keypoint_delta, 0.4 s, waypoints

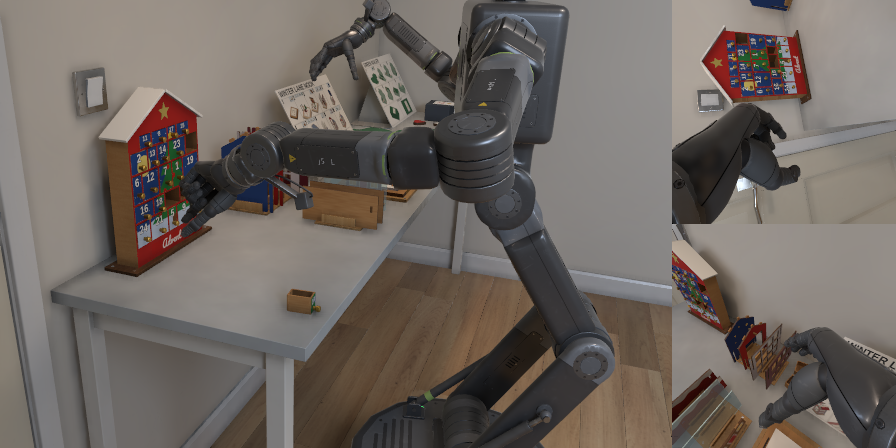R 3 250 1820, -6 86 -50, -99 0 12, 96, tips 15 -12 123, 21 106 124, 4 106 125, -13 107 122, -28 104 102. L -234 387 1009, -69 71 -15, 22 0 -98, 28, tips 15 -17 124, 15 -76 125, 6 -44 74, -10 -40 66, -22 -39 59. Base. Camera 587, 1 35 94, 100 -3 0

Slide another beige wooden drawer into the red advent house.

R500500500501499499501499499 L500500500501500495500500504t500501500i500500500m500500500r500500500l500500500 B480537628
